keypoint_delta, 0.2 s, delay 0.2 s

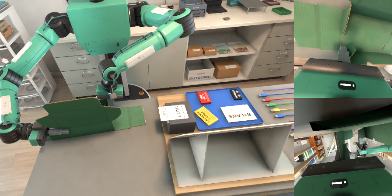R -378 602 421, 97 21 14, -15 2 99, 3. L -205 614 557, -14 99 -7, -98 -15 -13, 0. Base. Camera 659, -4 71 70, 100 5 0

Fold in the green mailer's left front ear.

R501501501500501504502501495 L470509518495500499503501500 B500500500
